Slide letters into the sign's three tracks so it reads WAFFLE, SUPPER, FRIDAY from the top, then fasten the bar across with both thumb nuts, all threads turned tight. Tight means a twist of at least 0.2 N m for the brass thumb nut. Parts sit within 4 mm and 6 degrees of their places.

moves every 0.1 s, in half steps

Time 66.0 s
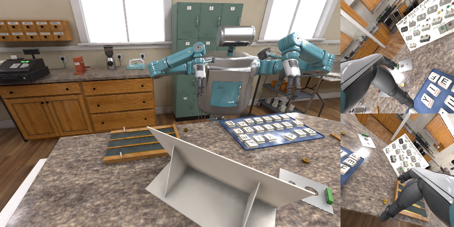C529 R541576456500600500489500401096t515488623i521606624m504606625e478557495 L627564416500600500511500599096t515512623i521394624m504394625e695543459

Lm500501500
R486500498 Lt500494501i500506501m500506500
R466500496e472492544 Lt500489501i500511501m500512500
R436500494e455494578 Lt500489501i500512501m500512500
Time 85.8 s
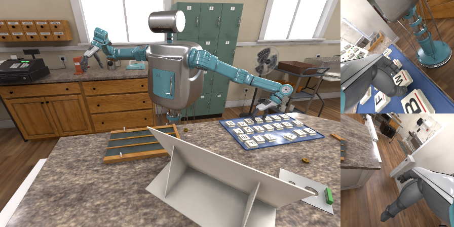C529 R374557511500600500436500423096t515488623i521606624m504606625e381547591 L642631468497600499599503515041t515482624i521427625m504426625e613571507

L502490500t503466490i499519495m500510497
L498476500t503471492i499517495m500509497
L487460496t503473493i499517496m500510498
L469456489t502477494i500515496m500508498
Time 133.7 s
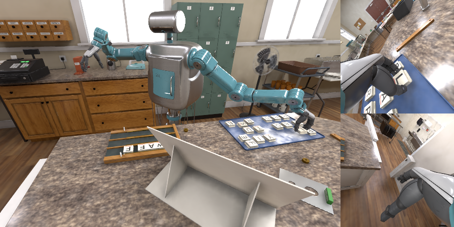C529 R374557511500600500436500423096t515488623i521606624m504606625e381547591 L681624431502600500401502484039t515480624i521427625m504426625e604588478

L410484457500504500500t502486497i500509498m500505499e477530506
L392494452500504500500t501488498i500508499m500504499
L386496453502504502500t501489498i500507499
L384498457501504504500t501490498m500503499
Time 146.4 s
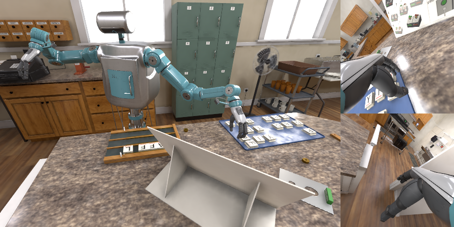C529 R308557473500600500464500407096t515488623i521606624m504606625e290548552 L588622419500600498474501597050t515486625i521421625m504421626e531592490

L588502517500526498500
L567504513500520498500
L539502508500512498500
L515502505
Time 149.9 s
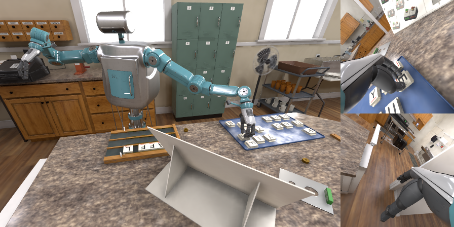C529 R308557473500600500464500407096t515488623i521606624m504606625e290548552 L601627425500600500487500599020t515471624i521436625m504436625e540578486

Lt500501500
Lt500499500
Lt500499500
L500504502
L500500500500500500500i499501500
L500496502
L500492502t500503500i500497500m500496499
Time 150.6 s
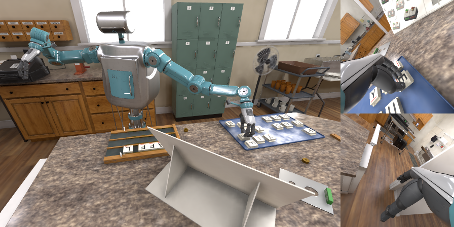C529 R308557473500600500464500407096t515488623i521606624m504606625e290548552 L601627425500600500487500599020t515471624i520436625m504436626e540578486

L500484500t500509500i500491500m500491500
L500478498498500500500t500514500i501486500m500486500
L500480498496498499500t500512500i500488500m500488500
L500486498
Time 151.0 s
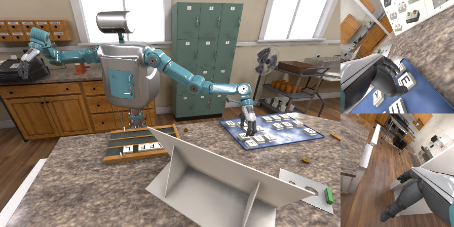C529 R308557473500600500464500407096t515488623i521606624m504606625e290548552 L601623424500600498486502599045t515483624i521423625m504423625e540578487

Li500497500
hold
hold
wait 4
L500514498
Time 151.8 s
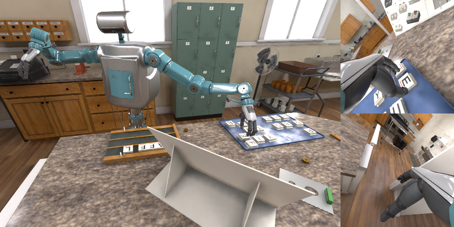C529 R308557473500600500464500407096t515488623i521606624m504606625e290548552 L601623424500600498486502599051t515486624i521420625m504420625e540578487

L501528496
L499534496
L498530498t500496500i500503500m500503500
L500524500t500494500i500505500m500505500
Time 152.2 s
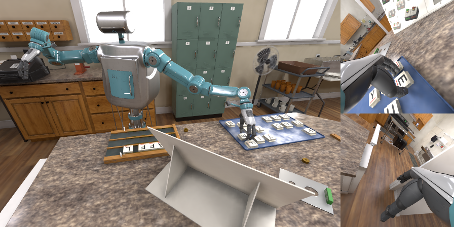C529 R308557473500600500464500407096t515488623i521606624m504606625e290548552 L601629424500600498486502599050t515485624i521421625m504420625e540579486

L500516500i500505500
L500508500t500496500i500505500m500505500
Lt501494499m500501500
Lt502481496i500511498m500505499
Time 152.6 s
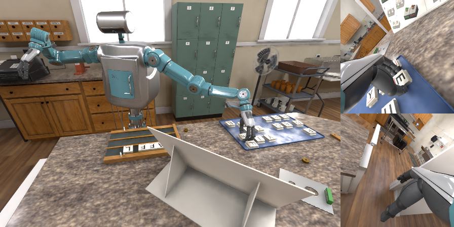C529 R308557473500600500464500407096t515488623i521606624m504606625e290548552 L601631424501600498486502599041t515481624i521425626m504425625e540579485

L500502500t503470491i499519495m500509497
L500492500t502473492i499518495
L498478500t502475494m501510498
L490462498t501478494i500516496m501509498
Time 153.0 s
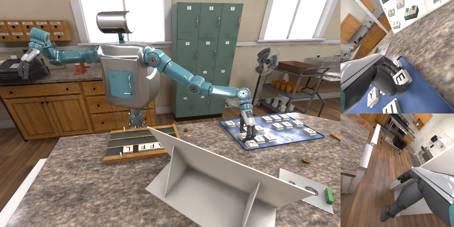C529 R308557473500600500464500407096t515488623i521606624m504606625e290548552 L601629423500600498486502599038t515479624i521426625m504426625e540579486

L474456496t501480495i500514497m501507498
L441468488498496500500t501483497i500511498m500505499
L408482483498494500500t501486497i500510498
L388492480498492500500t501487498i500508499m500504499
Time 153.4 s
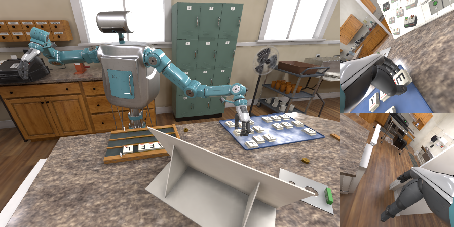C529 R308557473500600500464500407096t515488623i521606624m504606625e290548552 L589622421501600497483503599039t515480624i521426625m504426625e534589492

L382494477498490502500t501488498
L383496475498486502500i499507499
L383498475498484502500t501489498
L381496474498482502500
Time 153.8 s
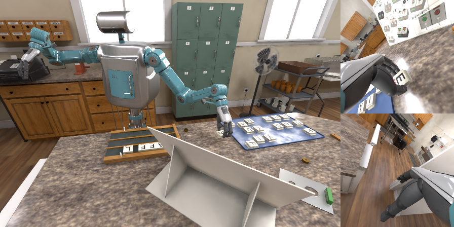C529 R308557473500600500464500407096t515488623i521606624m504606625e290548552 L564621417502600496473505596040t515480624i521426625m504426625e522602496

L380496476498480502500t501488498e432542493
L382496477498478502500
L383496475498476502500t501487497i500509498
L383494475498474502500
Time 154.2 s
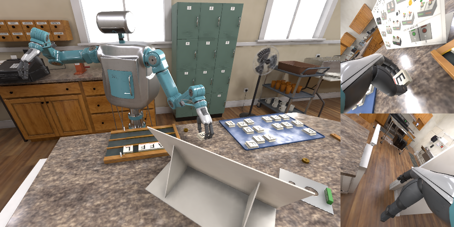C529 R308557473500600500464500407096t515488623i521606624m504606625e290548552 L538620412503600494458506590039t515480624i521426625m504426625e507610494

L382494477497472504500
L382496477497470504500t501484497i500510498m500505499
L385496475498468502500t501482497i500511498m500506499e442508472
L385494475498466502500t501481496i499512498e469498469
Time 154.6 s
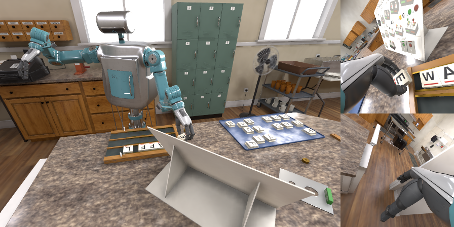C529 R308557473500600500464500407096t515488623i521606624m504606625e290548552 L513618407502600493438507578039t515480624i521426625m504426625e492614489

L384496477498464502500e460496461
L384496477497464504500t501483497i499511498e431494454
L382496477497462504500t501485497i500510498m500505499e411490451
L382496477497460504500t501486497i500509498
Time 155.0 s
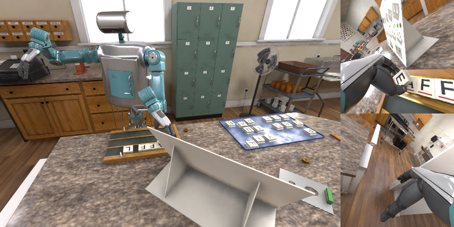C529 R308557473500600500464500407096t515488623i521606624m504606625e290548552 L487617402503600491419507558039t515480624i521426625m504426625e478612480

L383494475497458504500t501487498m500504499
L383494475497458504500i500508499e415462448
L384496477497456504500t501488498e410454453
L386496477497454506500t501487498e390442464
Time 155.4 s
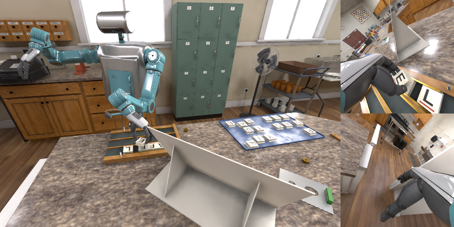C529 R308557473500600500464500407096t515488623i521606624m504606625e290548552 L462617397504599490405506529039t515480624i521426626m504426625e458605470

L383496475495452505500t501488498e382424468
L385502475495452505500e396412465
L390510478497454504500t501489498i500507499e419406460
L415518484497464504500e454420460
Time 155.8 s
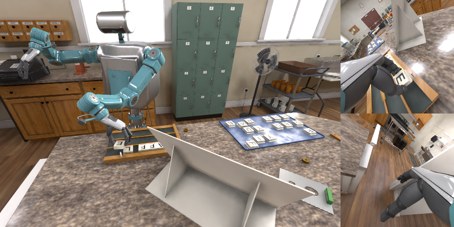C529 R308557473500600500464500407096t515488623i521606624m504606625e290548552 L438617392504599489400503494040t515480624i521426626m504426625e436587462

L443520491497476504500e483444467
L474514496498488502500
L494506499
L500502500500500502500
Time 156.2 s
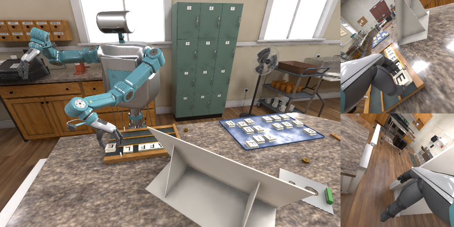C529 R308557473500600500464500407096t515488623i521606624m504606625e290547552 L430619391505599488402503482040t515480624i522426626m504426625e433579457

L500502500
hold
hold
hold
L500514500502498500500
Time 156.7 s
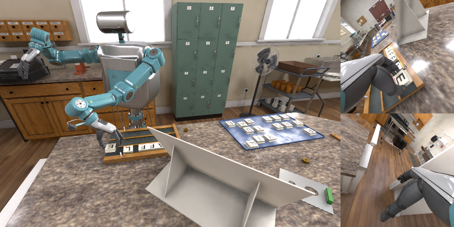C529 R308557473500600500464500407096t515488623i521606624m504606625e290547552 L430620391504599488402502483040t515480624i522426626m504426625e434579458

L498526502e512502490
L500526502502498500500e513506492
L502522502e509508497
L503514507e505512507
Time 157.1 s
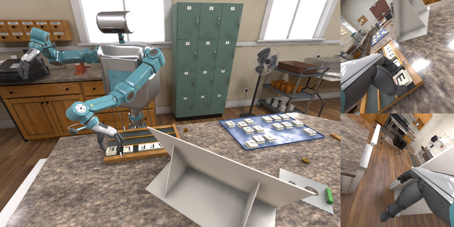C529 R308557473500600500464500407096t515488623i521606624m504606625e290548552 L430625391504599489402502481040t515480624i522426626m504426625e435580456

L504508513502500502500
L507506507512500504500
L512508500520500503500
L519508497518500503500
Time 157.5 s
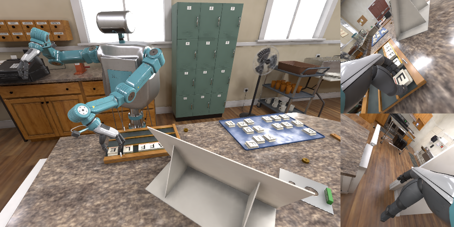C529 R308557473500600500464500407096t515488623i521606624m504606625e290548552 L431626392502600497402502481040t516481624i522426626m504426625e437579455

L526506500510500502500t500492499i499505499m500503499e505500495
L534504504t500497500i500502500m500501500e502518511
L538502504t500501500i500499500m500499500e503528517
L538502504500502502500t500501500m500498500e505532519
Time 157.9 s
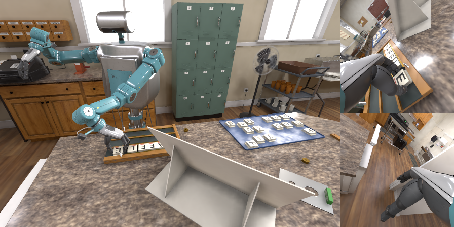C529 R308557473500600500464500407096t515488623i521606624m504606625e290547552 L437627393502600501402502481041t516482625i522426626m504426625e438581456

L534500504498502500500t500501500i500498500m500497500e505530519
L526496504500502488500t500502500i500497500m500497500e501510508
L518494503504502476500t500504500i500496500m500495501e495488495
L512492500505500470500t500503500m500496500e492476489
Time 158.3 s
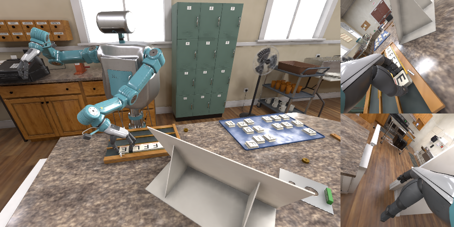C529 R308557473500600500464500407096t515488623i521606624m504606625e290547552 L444626394509600502402510483047t516485625i522423626m504422625e438583457

L512492502505500472500i500497500m500498500e494480489
L518494503503500484500e498498500
L524498504i500499500
L523500506
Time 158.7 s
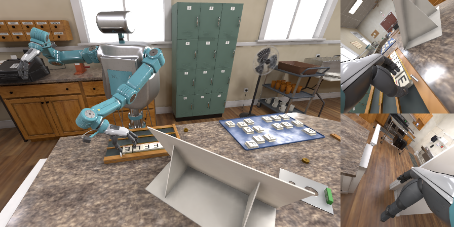C529 R308557473500600500464500407096t515488623i521606624m504606625e290548552 L448625394522597504404522483051t515486625i522420626m504420625e438582457

L519500505
L512500502i500501500
L506500501
Lt500499500
